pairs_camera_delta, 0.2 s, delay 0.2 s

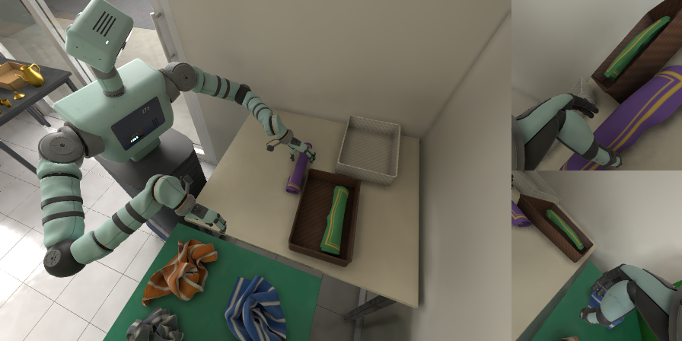R -123 174 744, 19 64 74, 89 20 -41, 31, tips 13 17 105, 17 61 105, 3 61 105. L 199 -44 1020, 27 65 71, -90 -11 43, 71, tips 12 2 104, 18 -81 105, 4 -81 105. Base. Camera 838, -7 -61 -79

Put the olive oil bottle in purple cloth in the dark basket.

R: position x=+0 y=+0 z=+0 rotation rx=+0.0 ry=+0.1 rz=+0.0 index index_x=+0 index_y=+0 index_z=+0 middle middle_x=+0 middle_y=-1 middle_z=+0 | L: position x=+1 y=+10 z=+14 rotation rx=+0.0 ry=+0.0 rz=+0.0 grip=-1 thumb thumb_x=+0 thumb_y=+0 thumb_z=+0 index index_x=+0 index_y=+0 index_z=+0 middle middle_x=+0 middle_y=+0 middle_z=+0 | base forward=+0 left=+0 turn_left=+0.0
